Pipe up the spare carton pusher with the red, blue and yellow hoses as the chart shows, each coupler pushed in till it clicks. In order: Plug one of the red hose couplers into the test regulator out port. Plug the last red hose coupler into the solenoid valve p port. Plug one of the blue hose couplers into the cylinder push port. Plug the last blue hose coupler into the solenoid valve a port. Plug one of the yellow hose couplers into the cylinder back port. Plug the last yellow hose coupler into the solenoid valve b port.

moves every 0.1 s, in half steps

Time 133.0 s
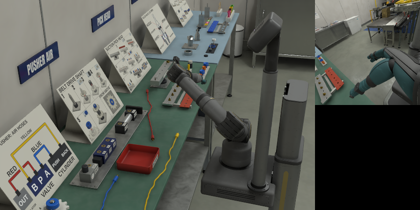C526 R534693706485555582599512510081t513490603i518589604m503590605e563698611

R499500502
R499496502
R499484502e500484500
R500468504e500466500
R500450504e500450500
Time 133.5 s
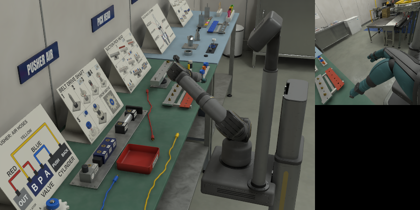C526 R534690706485555582599512510081t513490603i518589604m503590605e563696611

R499436504e499442504
R499434502e499442504
R499440502e499444502
R499444502e500446500
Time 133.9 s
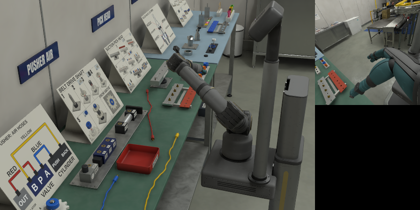C526 R534680706485555582599512510081t513490603i518589604m503590605e563687612

R499448502e500446500
R499446504e500446500
R499448504e500446500
R500448504e500448500
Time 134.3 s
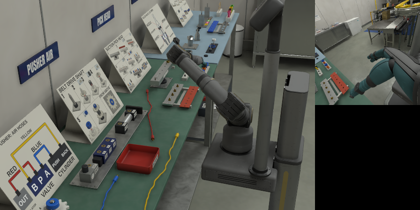C526 R534671706485555582599512510081t513490603i518589604m503590605e563678612

R499456502e501452498
R499470502e501464496
R499486502
hold
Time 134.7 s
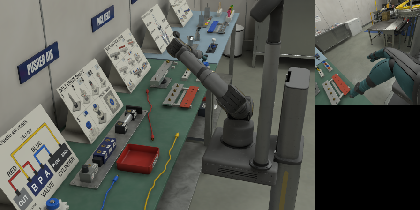C526 R534665706485555582599512510081t513490603i518589604m503590605e563671611

hold
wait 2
Ri499500500m500493500
Ri497500500m500474495
Ri496500500m501455478
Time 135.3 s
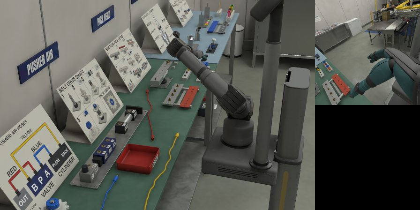C526 R534665706485555582599512510081t513490603i517589604m503581605e563671611

Ri496500500m502456461
Rm501473463
Rm500491479
Rm501498492
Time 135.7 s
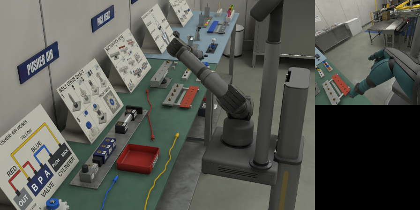C526 R534665706485555582599512510061t513490603i513588604m505538566e563671611

Rm500499497
R499502504t500503501i500497501
R499508504497498501500t500508501i500492498
R499516504494496504500t500511497i500488493
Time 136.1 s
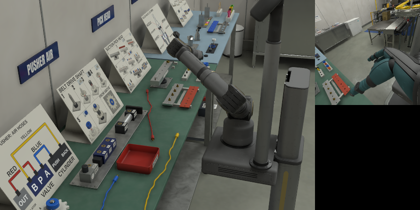C526 R534666706484555582599512511052t513494604i513581605m505537563e563671611

R500526506488492508500t500512493i500488489
R501536507480488511500t500511488i500490488
R504540510474482517500t500510488i500490492
R508542512468478520500t501511492i501490496
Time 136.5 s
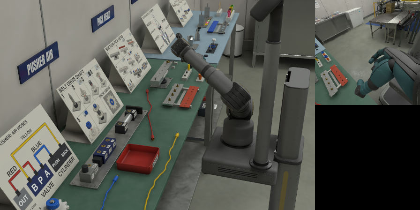C526 R534671707476561576597519515033t513507594i513568593m505537563e567669611

R513542512466476521500t501511496i501490499
R514544512464474520500t501510499i501495500e539474509
R514544512464472520500t500504500i500497500e521486506
R512544513464472520500i500499500e509490506
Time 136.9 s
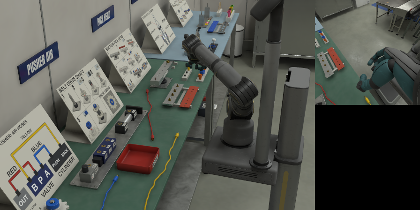C526 R536680708457572555590536524017t514519591i514560591m505537563e574664613

R512542513467470519500e507488509
R512542513467470519500t500501500e501486513
R512544513467470519500t500502499i500497499m500500499e502480516
R512544513467470519500t501508497i502491497m500500497e502476522
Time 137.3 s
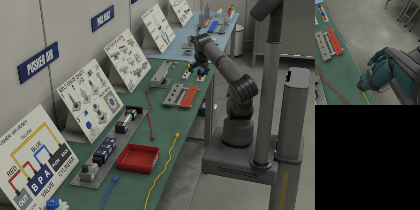C526 R537687709441574531580551531015t514520590i514558591m505537562e574662615

R511544515469468518500t500502499i500497499m501500500e503470529
R511546515469468518500t500499501i499502501m500500501e505464536
R509546514470468516500i499505502e503460542
R505548515468468515500t500498501
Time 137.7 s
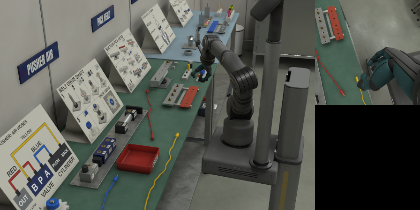C526 R539695710430571506569564534014t514520591i514558591m505537562e575656620

R497550518468470511500
R487554521466474504500
R475560524463478496500
R464564526461480489500
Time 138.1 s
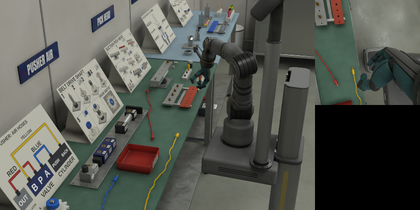C526 R537704713430569481563572530015t514520591i514558592m505537562e576647634

R458566529458482487500
R456566530458482485500
R454566529458482487500
R454568524460482486500
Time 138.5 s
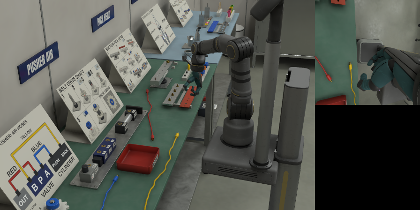C526 R530715717439567457566573519015t514520591i514558592m505537562e577640660

R448566516468484483500
R442562505477486478500
R435558491487490469500
R428554480496494462500
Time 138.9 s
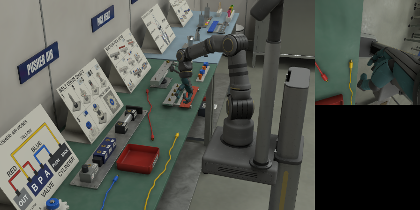C526 R521725717453567443575565515015t514520591i514558592m505537562e576644684

R423552471500496457500
R421550466503498454500
R419550465503500454500
R420550464504502452500
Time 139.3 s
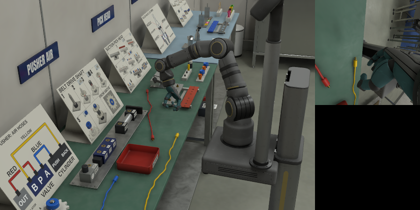C526 R510733712471577443587546516015t514520591i514558592m505537562e565652697

R420552464502504453500
R422554462501506455500
R429558461501510460500
R437560459501510466500
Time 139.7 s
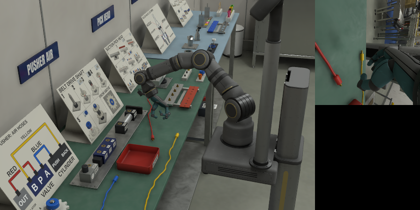C526 R497742706490582444597521514015t514520591i514558592m505537562e546667702

R445560461500512472500
R456556465499510480500
R468544472501508487500
R480530481500506494500
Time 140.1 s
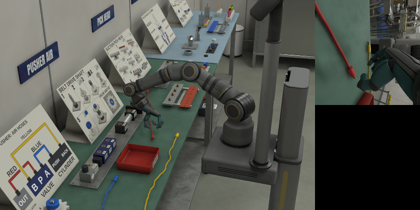C526 R489752699499583445599506508015t514520591i514558592m505537562e534681701

R489514489
hold
hold
hold
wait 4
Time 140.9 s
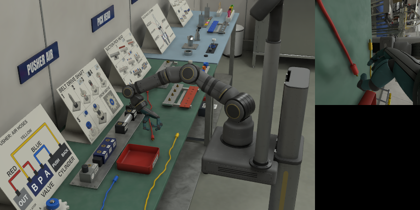C526 R488754698499583445600506507015t514520591i514558592m505537562e533683700

R500512500
R500526500
R498546499
R498554499
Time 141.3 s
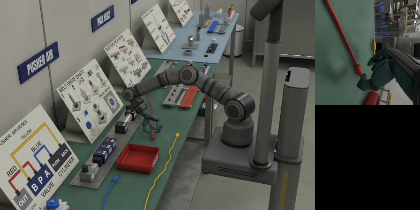C526 R488758698499583445600506507015t514520591i514558592m505537562e532685700

R498548499
R498534499
R498518499
hold
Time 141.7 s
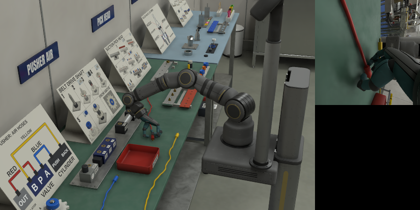C526 R488763698499583445600506507015t514520591i514558591m505537562e530688700

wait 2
R500500500t500505500i500496501
R500496500
hold
Ri501495501
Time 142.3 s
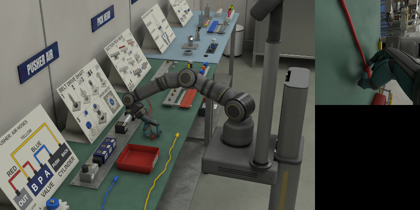C526 R488763698499583445600506507009t514524591i514555592m505537562e531688700

Rt501502500i501495500
Ri501495500
Rt500502500i500494500
R500496500t500503500i500495500
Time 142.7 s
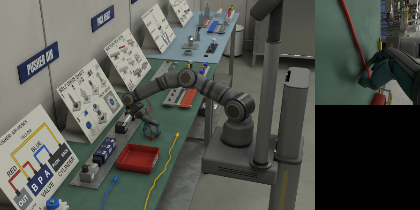C526 R488763698499583445600506507005t515526591i515550592m505537562e531688700

R500486500t500503498i501496498e505496504
R499472497501500503500t502512492i503488491m500500498e509482504
R502450484503496508500t503520486i505481484m500500497e520452499
R505430461504490517500t502521487i504482486e533418492
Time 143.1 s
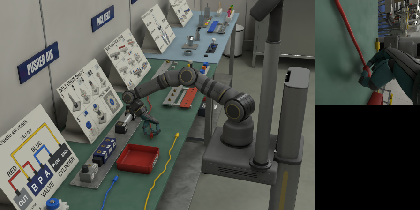C526 R488759697498584445599507507003t516527590i515548591m505537561e532685701

R513420425505482530500t501516491i503485490m500500497
R520420396509476542500t500513493i503487492
R526426375512472550500t500516491i503485490m500500497
R527432369513470555500t501517490i504483488
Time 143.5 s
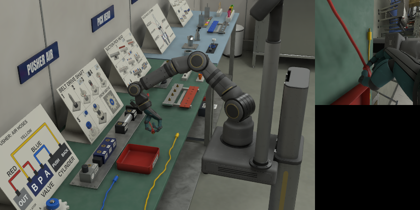C526 R490747683486585448594527520002t516528590i515549591m505537558e542664695

R521442373509470558500t501520488i504481486m500500497
R514456385506472561500t502520487i505481485
R508470395501474561500t502523486i505478484m500500498
R502480404499476562500m500500498
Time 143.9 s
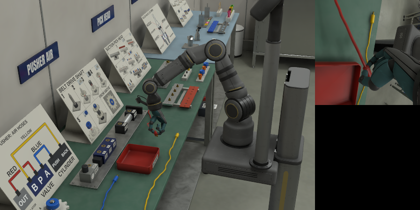C526 R492738662466579448575556536002t516528590i515549591m505537555e557648682

R498484409499478562500
R497486410498480564500
R496488412498482564500t501522485i505478482m500501499
R494490412498484564500
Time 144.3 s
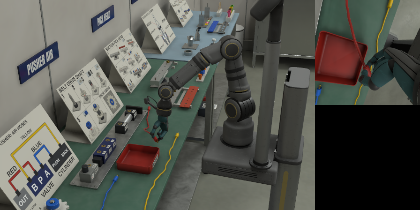C526 R491735646447562442545578543002t516528590i515548592m505537553e570641667

R492490413500484565500
R489490414502486565500
R484488416508490566500
R480488416513492564500
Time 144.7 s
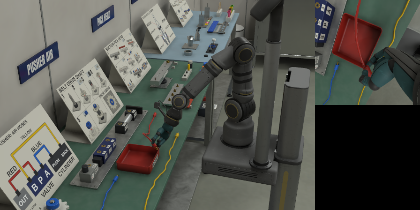C526 R489733631433540438510588546002t515529590i515548592m505538553e578640656

R476490415518494563500
R472490413520496564500e392516565
R472492413520498562500
R471492411520498562500
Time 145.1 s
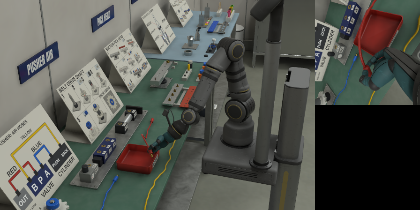C526 R485731617423521439477580555001t515529590i515548592m505538553e565642664

R471492411520498564500
R470494415520500564500
R461494426523504561500
R444496445526508553500
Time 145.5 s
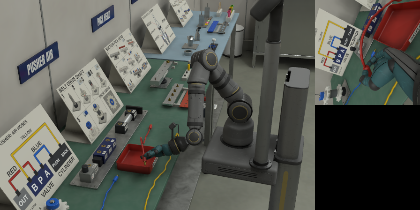C526 R479729603420500440452560564001t515529590i515548592m505538553e541655661

R413496480535516542500
R384498516542524530500e458554453
R366500545550528516500
R362504565551526501500
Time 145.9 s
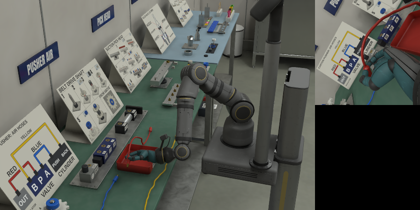C526 R463729602414496449450533580001t515529590i516548592m505538553e532665653

R372510582550522483500
R382518595548520467500
R390526596544516460500
R396530588540512460500t502521487i505478481
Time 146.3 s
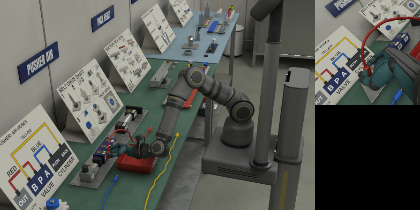C526 R442732616410521462464514592001t515529589i516548592m505538553e529668654

R399534565532506470500
R406536542524502484500
R423532521517498494500
R443524507511498500500
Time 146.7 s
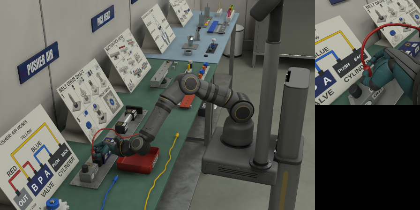C526 R426739624413538469468503595001t514529590i516548592m505538553e524676654

R468512504506498500500
hold
Rt503518490i505480484
Rt502514494i504483488m500501498
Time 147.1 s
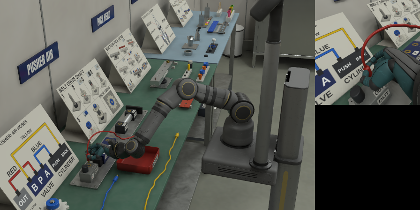C526 R422740625413538469467500594001t514529590i516548592m505538553e523679654

Rt501509496i502487491
Rm500500499
Rm500500501
hold
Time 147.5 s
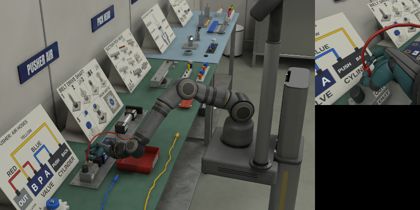C526 R422740625413538469467500594003t514528590i518548592m505538551e523679654

hold
hold
hold
hold
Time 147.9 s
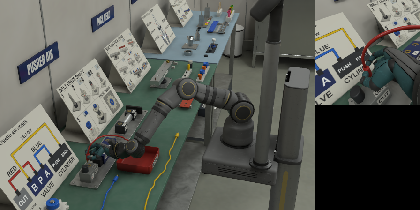C526 R422740625413538469467500594003t513528590i518548592m505538552e523679654

Rt503510496i500488492
hold
hold
hold
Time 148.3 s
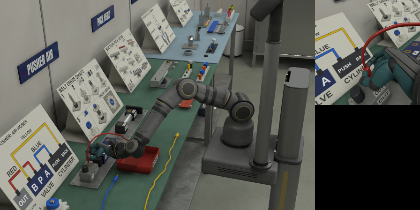C526 R422740625413538469467500594003t514527590i516548592m505538552e523679654

hold
hold
hold
hold
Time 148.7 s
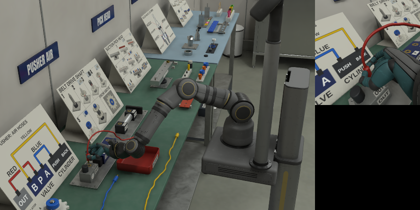C526 R422740625413538469467500594003t515527590i515548592m505538552e523679654

hold
hold
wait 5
R499504502
R502508501
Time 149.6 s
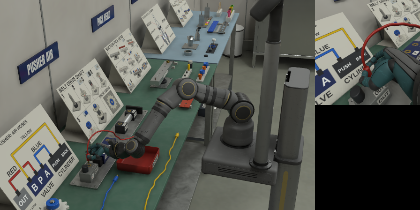C526 R422740625413538469467500594003t515527590i515548592m505538552e523679654

R502510501
R502510501
R501508503
R501508503
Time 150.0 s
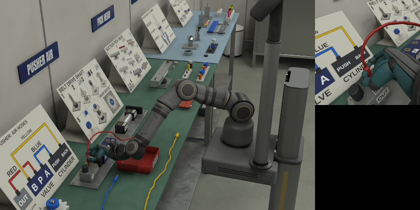C526 R422742624413538469467500594003t515527590i515548592m505538552e522680653

R501506503
R502506501
R500506500
R500506500
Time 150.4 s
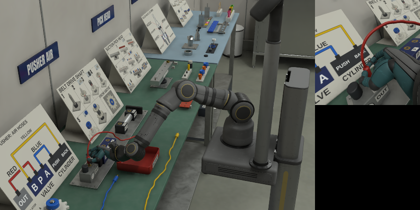C526 R422744624413538469467500594003t515527590i515548592m505538552e522681653

hold
Rt502512495i503487492
Rt501515493i503485490
Rt502517492i504483488
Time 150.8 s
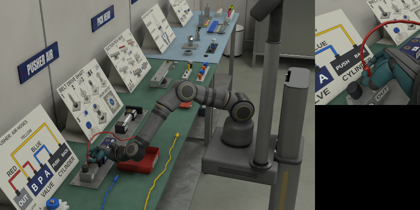C526 R422744624413538469467500594003t516527590i515548592m505538552e522682653

Rt502519490i504482486
Rt502521488i505480484
R502504501t503523486i506478481
R503508499
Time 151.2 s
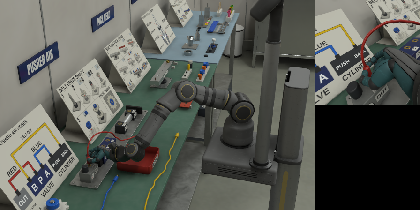C526 R422744624413538469467500594002t516528590i515548592m505538552e522682653

R503512497
R501518496t502522487
R501522496
R501524496
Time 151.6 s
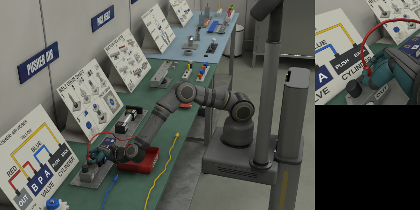C526 R422745624413538470467500594002t516529590i515548591m505538552e522683652

R503526497
R503528497
R504528495t502522485i505478483
R505528493
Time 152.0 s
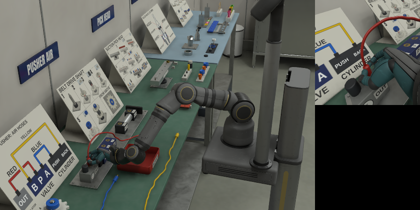C526 R422746624412537470467499594002t517529589i515548591m505538552e521684652

R504528491
R504526491
R504524489t500521487
R504516489
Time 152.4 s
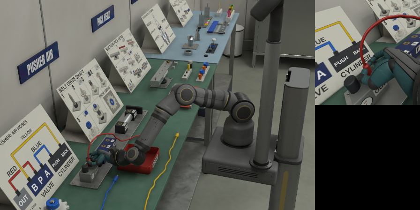C526 R422748624412538470467499594001t518530589i516549592m505538552e521685651

R504516491
R501516496
R503516499
hold
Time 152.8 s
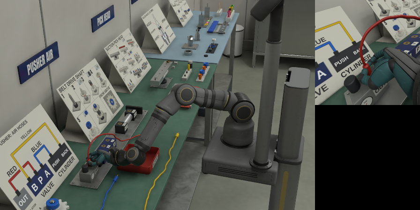C526 R422748623412538470467499594001t518530589i516549592m505538552e521685651

R503516499
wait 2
R503512499
R500506500
R500502500
R499496502
